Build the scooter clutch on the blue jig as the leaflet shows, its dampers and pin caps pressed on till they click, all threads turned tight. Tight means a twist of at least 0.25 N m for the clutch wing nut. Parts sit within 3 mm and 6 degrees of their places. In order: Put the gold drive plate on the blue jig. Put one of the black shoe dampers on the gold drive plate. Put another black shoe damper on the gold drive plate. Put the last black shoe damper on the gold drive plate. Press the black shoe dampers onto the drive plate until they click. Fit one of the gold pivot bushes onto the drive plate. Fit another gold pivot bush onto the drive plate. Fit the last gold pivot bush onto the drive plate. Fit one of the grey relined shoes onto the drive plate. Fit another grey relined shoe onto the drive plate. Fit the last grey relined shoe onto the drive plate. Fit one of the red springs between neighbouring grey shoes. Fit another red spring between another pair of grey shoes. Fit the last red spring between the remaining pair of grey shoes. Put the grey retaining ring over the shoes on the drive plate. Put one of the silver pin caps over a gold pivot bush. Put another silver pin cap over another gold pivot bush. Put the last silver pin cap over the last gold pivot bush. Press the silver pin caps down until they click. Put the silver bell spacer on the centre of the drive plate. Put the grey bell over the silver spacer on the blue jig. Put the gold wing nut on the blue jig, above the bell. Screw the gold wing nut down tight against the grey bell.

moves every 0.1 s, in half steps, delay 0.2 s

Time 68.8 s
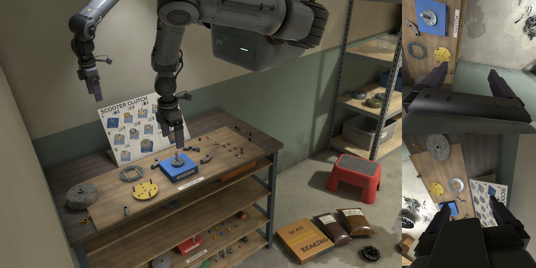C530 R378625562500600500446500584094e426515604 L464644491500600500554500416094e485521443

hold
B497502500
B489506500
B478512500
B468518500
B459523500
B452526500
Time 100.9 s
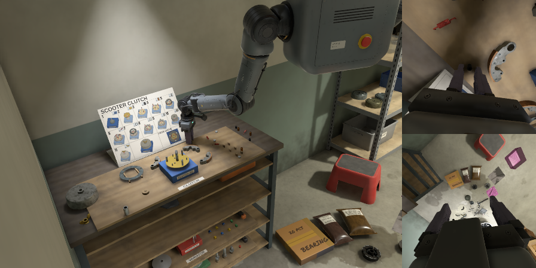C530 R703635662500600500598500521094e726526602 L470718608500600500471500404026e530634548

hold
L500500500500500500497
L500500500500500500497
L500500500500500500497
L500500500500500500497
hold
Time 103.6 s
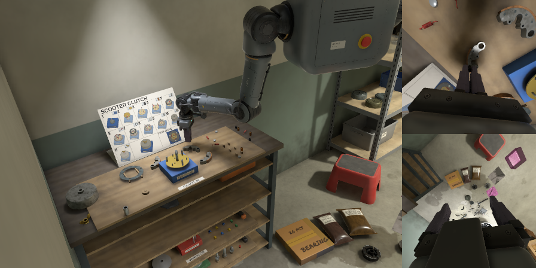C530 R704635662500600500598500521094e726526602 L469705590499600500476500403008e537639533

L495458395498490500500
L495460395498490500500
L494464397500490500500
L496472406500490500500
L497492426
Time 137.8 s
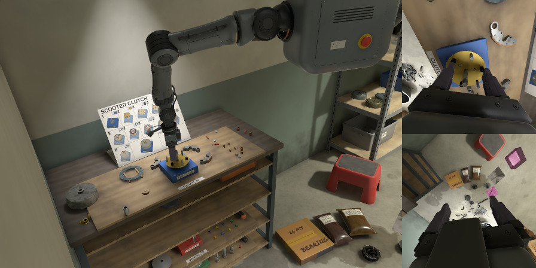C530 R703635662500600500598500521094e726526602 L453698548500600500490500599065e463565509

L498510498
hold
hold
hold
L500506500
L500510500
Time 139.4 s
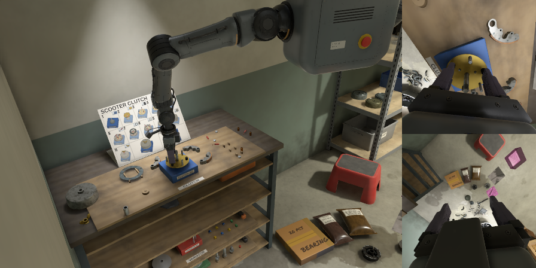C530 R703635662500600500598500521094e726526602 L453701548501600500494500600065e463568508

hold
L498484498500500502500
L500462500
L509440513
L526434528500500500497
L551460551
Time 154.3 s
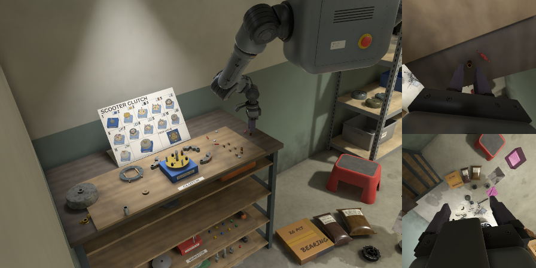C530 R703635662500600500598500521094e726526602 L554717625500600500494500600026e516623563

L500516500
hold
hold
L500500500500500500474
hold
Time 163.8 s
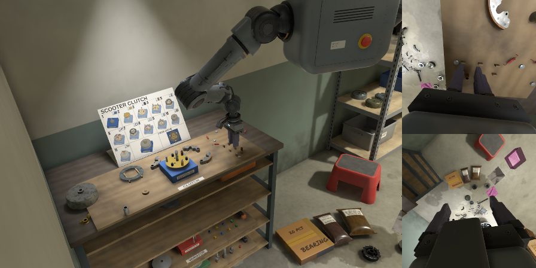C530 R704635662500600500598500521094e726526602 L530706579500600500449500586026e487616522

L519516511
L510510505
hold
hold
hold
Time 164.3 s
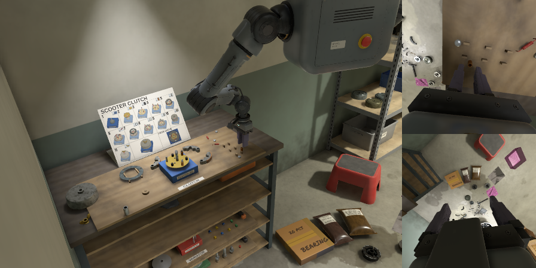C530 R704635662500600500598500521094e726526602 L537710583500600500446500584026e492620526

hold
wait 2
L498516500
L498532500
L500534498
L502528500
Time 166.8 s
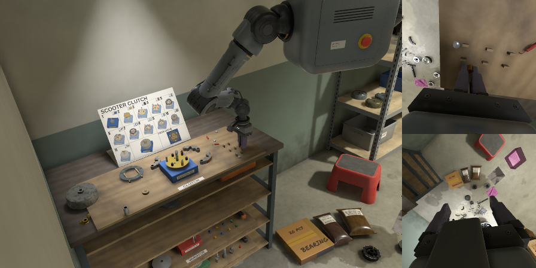C530 R704635662500600500598500521094e726526602 L534712582500600500446500584011e490619524

L402464460
L400464462
L398464461
L398464461
L398466459
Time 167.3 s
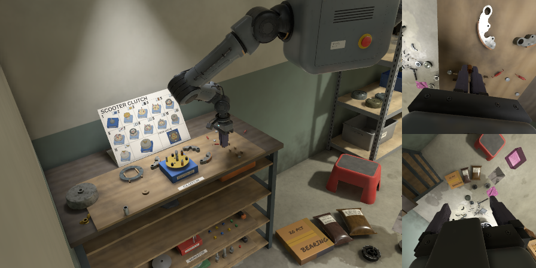C530 R704635662500600500598500521094e726526602 L505701570500600500446500584011e474599513

L398466459500498500500
L398464461
L398464461
L398464461
L398464459
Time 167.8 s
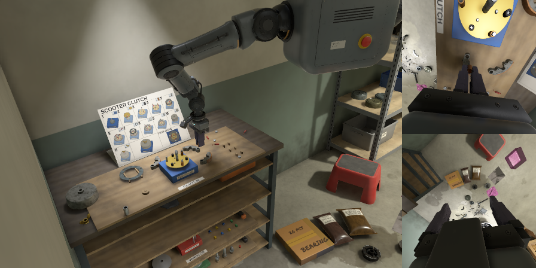C530 R703635662500600500598500521094e726526602 L479692561500600500445500584011e464571509

L398468459
L402482462
L408498464
L436520474
L463536486
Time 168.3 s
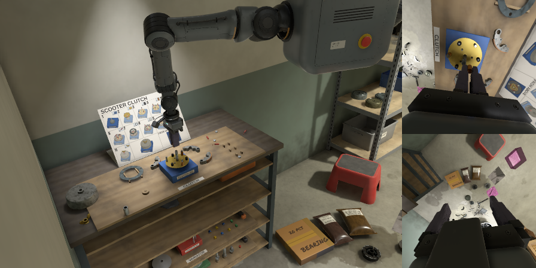C530 R703635662500600500598500521094e726526602 L450686549500600500445500584011e462552512

L486536493
L496526496
L498512500
hold
L500500502
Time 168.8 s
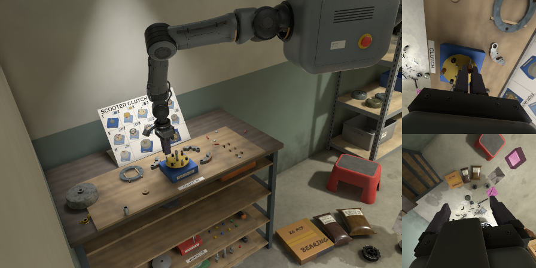C530 R704635662500600500598500521094e726526602 L447693548500600500445500584011e462560510

hold
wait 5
L500502500
L500504500
L500506500
L500510500
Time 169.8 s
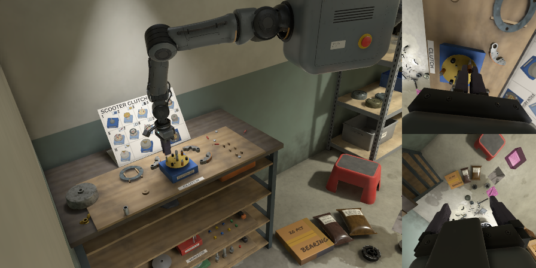C530 R704635662500600500598500521094e726526602 L447694548500600500445500584011e462561510

L500512500
L500510500
L500510500
L500512500
L500512500
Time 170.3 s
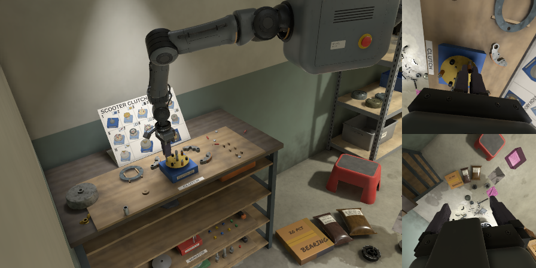C530 R703635662500600500598500521094e726526602 L447696548500600500445500584011e463564509

L500510500
L500510500
L500512500
L500512500
L500510500
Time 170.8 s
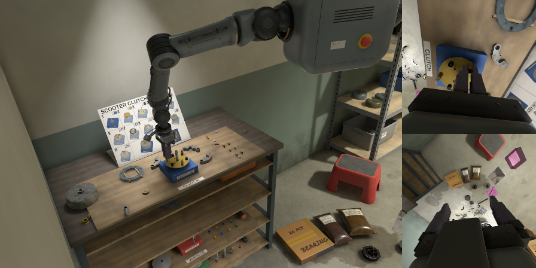C530 R704635662500600500598500521094e726526602 L447699548500600500445500584011e463568508

L500510500
L500510500
L500510500
hold
hold
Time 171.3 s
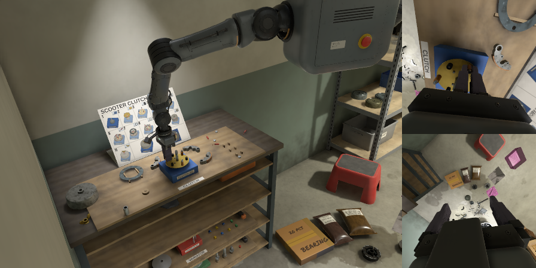C530 R704635662500600500598500521094e726526602 L447702548500600500445500584011e464572508

hold
L500500500500500500510
L500500500500500500509
hold
hold
hold
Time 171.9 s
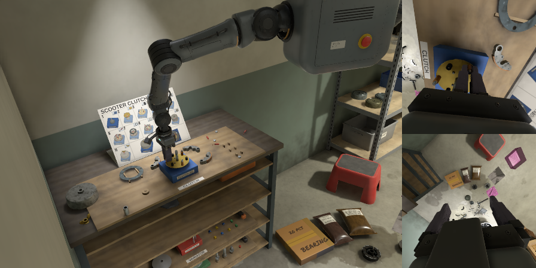C530 R704635662500600500598500521094e726526602 L447702548500600500445500584021e464572508

hold
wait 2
L500482500
L498464502500496500500
L487458513500480500500
L478466525500460500526
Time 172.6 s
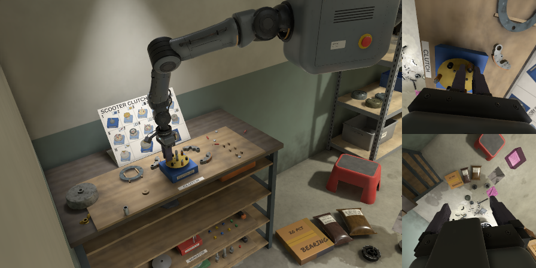C530 R704635662500600500598500521094e726526602 L447699548500600500444500583020e463567508

L466484538500440500500
L457500547500426500500
L457506551500420500500
L457510549500420500500
L461528540500430500500
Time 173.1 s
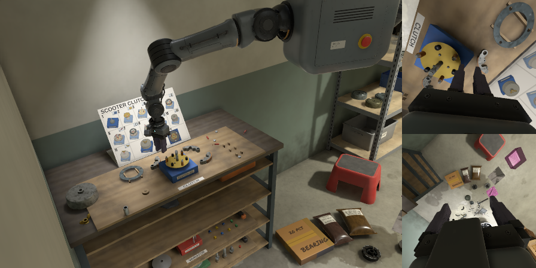C530 R704635662500600500598500521094e726526602 L438695559500600500408500539038e465576510

L472548530500444500500
L487558519500470500500
L493558510
L496546504500500502500
L498528502
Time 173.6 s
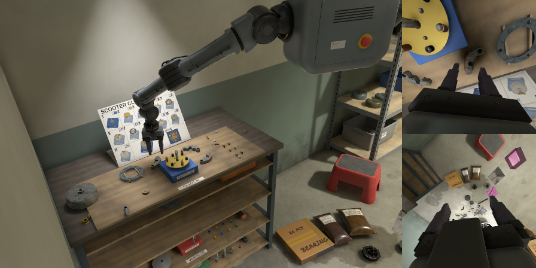C530 R704635662500600500598500521094e726526602 L431707566501600500400501498046e471594521

L498514500
L498504500
hold
hold
hold
hold
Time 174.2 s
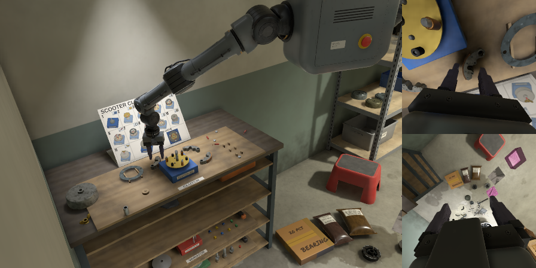C530 R704635662500600500598500521094e726526602 L431711566500600500400500498046e472597524

hold
L500516500
L500530500
L502534500
L500526502
L500516500
hold
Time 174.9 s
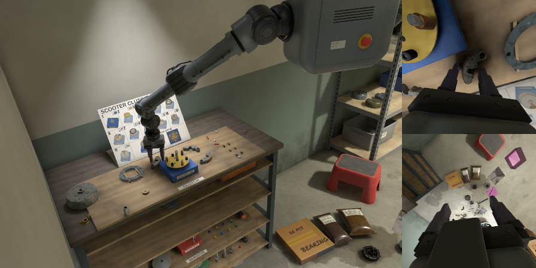C530 R704635662500600500598500521094e726526602 L431717566500600500400500498046e475602529

hold
L500500500500498500460
L500500500500498500460
L500500500500500500460
hold
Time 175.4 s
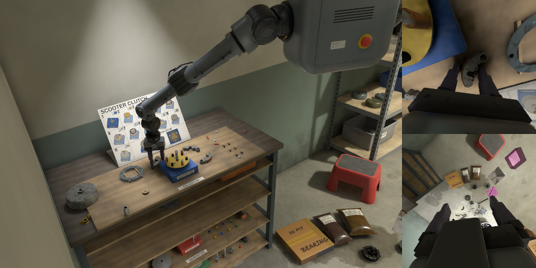C530 R703635662500600500598500521094e726526602 L431718566500600500400500498046e476602530

L500498500500500500462
hold
hold
hold
hold
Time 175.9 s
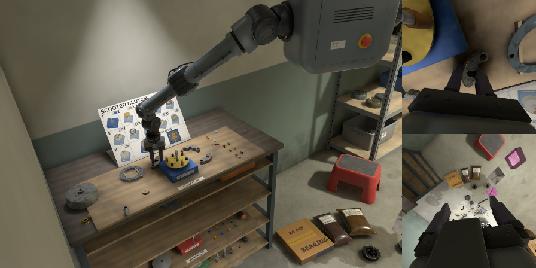C530 R704635662500600500598500521094e726526602 L431718566500600500400500498032e476602529

L498500500
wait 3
L500482500
L500460500
L496434500
L498412500
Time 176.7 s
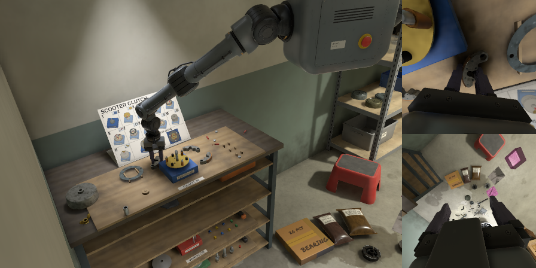C530 R704635662500600500598500521094e726526602 L431715566500600500400500498032e474599526

L506396496
L521396489
L548420477e469392452
L576450465500498500500e472380472
L597476456
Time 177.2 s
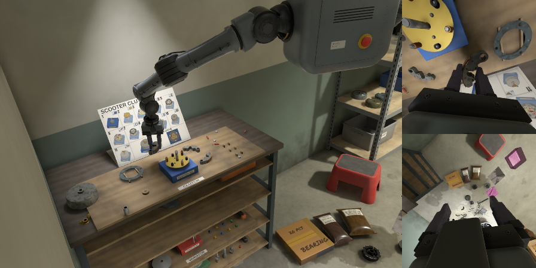C530 R703635662500600500598500521094e726525602 L434691565499600500400499498032e465577511

L605490453500498498500
L603498452500496496500
L595502456
L570514466500498498500
L543526479
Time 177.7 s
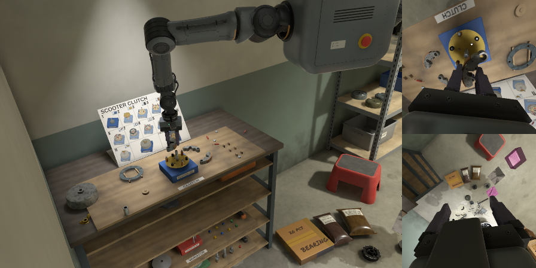C530 R704635662500600500598500521094e726525602 L460687553500600500400500495032e462552513

L523530489
L508524497
L502512500
hold
hold
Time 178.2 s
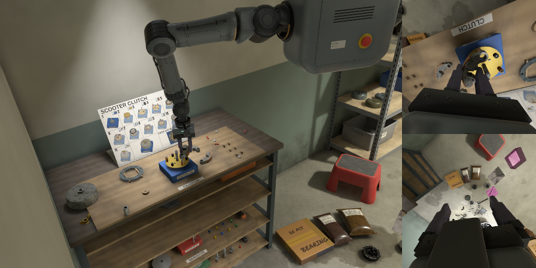C530 R704635662500600500598500521094e726525602 L469693548500600500400500495032e462559510

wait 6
L500500500
L500502500500504500500
L500506500
L500508500
L500508500
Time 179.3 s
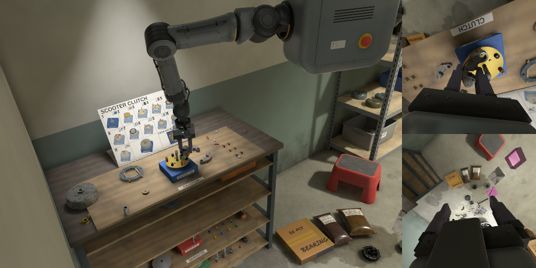C530 R704635662500600500598500521094e726525602 L469694548500600500400500496032e462560510

L500508500
L500510500
L500510500
L500508500
L500508500
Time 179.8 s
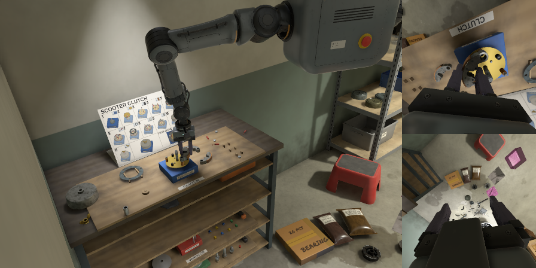C530 R704635662500600500598500521094e726525602 L469697548500600500400500497032e463564508

L500510500
L500510500
L500508500
L498506500
L498506502
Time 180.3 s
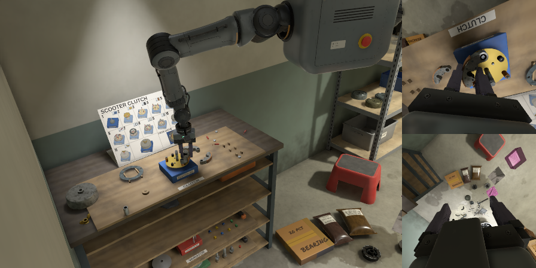C530 R704635662500600500598500521094e726525602 L469700548500600500400500497032e464568507

L498504502500498500500
L500504500
L498506500
L500506500
L500504500
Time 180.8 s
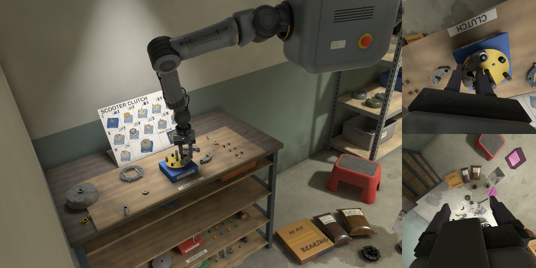C530 R704635662500600500598500521094e726525602 L469702548500600500400500496032e464570506

L500504500
hold
hold
L500502500500500500510
L500502500500500500507
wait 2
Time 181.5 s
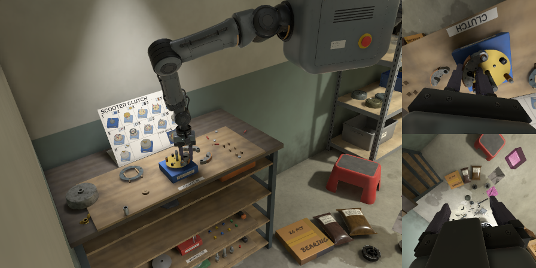C530 R703635662500600500598500521094e726525602 L469703549500600500400500496032e465571506

hold
hold
L500500500
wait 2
L500480500
L500456500
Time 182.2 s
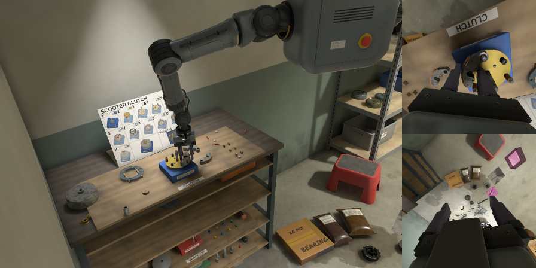C530 R704635662500600500598500521094e726525602 L469703549500600500400500496039e465571506

L497428508
L499414514498504500507
L502442532498532500500
L503486550500562500500
L506520565500576500500
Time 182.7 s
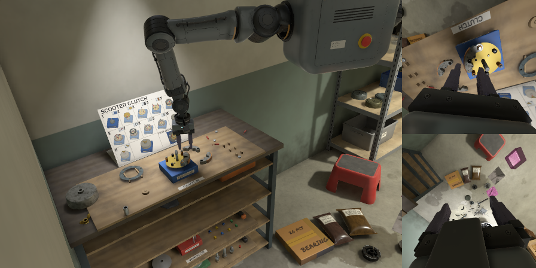C530 R703635662500600500598500521094e726525602 L469686554499600500401500512041e462553513

L501536572500582500500
L503546576500584500500
L505548578500586500500
L505548580500586500500
L503546578500584500500
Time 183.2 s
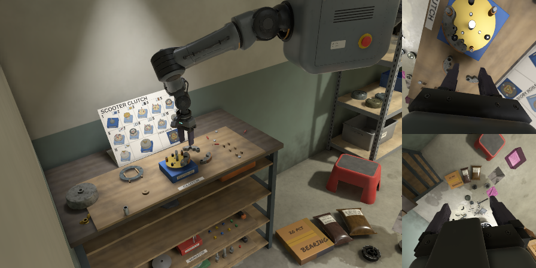C530 R704635662500600500598500521094e726525602 L470697574500600500439500579046e468585510

L504542568500582502500
L502536556500578502500
L501530542500560502500
L500528534500536500500
L500526524500516500500
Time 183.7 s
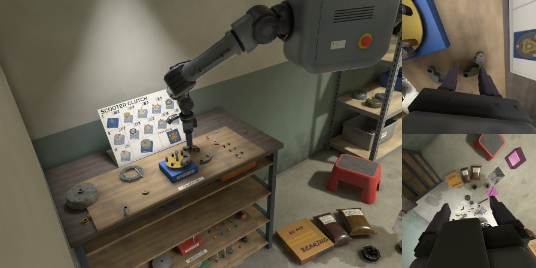C530 R704635662500600500598500521094e726525602 L470706589500600500498500600046e474600525

L501520516
L500512506
L500504502
hold
hold
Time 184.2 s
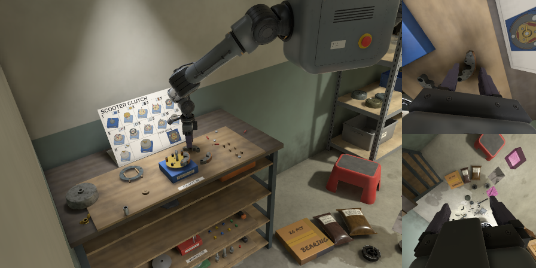C530 R703635662500600500598500521094e726525602 L471711593500600500505500600046e477603530

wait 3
L500516500
L500530500
L504532500
L502526500
L498514500
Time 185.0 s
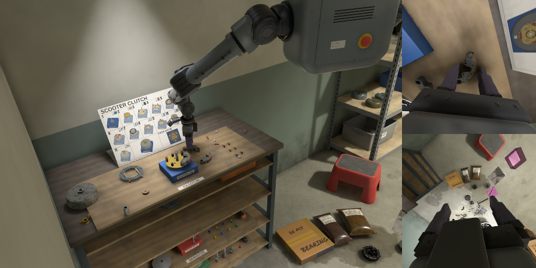C530 R704635662500600500598500521094e726525602 L471716593500600500505500600046e479605531

hold
L500500500
L500500500502500500460
L500500500500500500460
L500500500500500500460
